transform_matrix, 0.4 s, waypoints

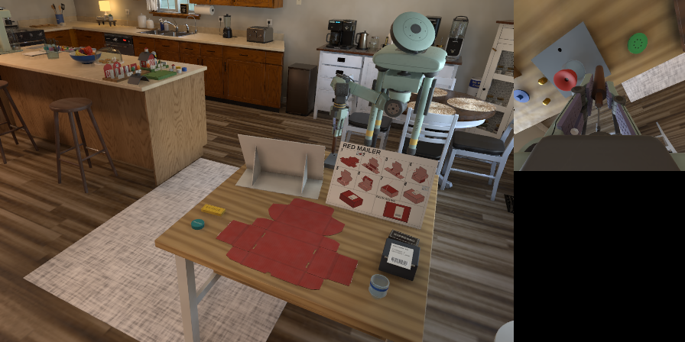R 569 -251 173, 0 0 -100, -47 -88 0, 20. Base. Camera 2434 225 927, -78 -41 -48, -47 88 2
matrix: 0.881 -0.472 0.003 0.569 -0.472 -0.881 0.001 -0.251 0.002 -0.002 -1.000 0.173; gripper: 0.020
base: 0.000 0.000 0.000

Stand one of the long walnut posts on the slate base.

matrix: 0.881 -0.473 0.002 0.563 -0.473 -0.881 0.001 -0.247 0.001 -0.002 -1.000 0.169; gripper: 0.011
base: 0.000 0.000 -0.001
